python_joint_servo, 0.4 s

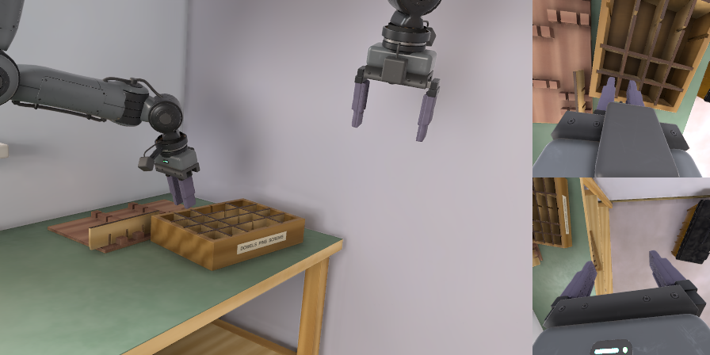R joints 80 22 -88 89 -74 -11 -60, 520 -38 336, 12 19 -97, 56 -82 -9, 94. L joints -19 11 19 100 -33 -63 38, 362 411 100, 29 10 -95, 33 -95 0, 24. Torso joints 756. Base. Camera -81 -644 420, 52 83 -22, 86 -51 8
right.servo_j([1.388, 0.388, -1.542, 1.552, -1.299, -0.199, -1.045])
right.gripper.move(0.094)
left.servo_j([-0.325, 0.197, 0.334, 1.741, -0.570, -1.097, 0.670])
left.gripper.move(0.024)
torso.move(0.756)
base.move(0.000, 0.000, 0.000)

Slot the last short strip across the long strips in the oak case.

right.servo_j([1.388, 0.388, -1.543, 1.553, -1.298, -0.200, -1.045])
left.servo_j([-0.575, 0.121, 0.509, 1.885, -0.658, -0.993, 0.696])
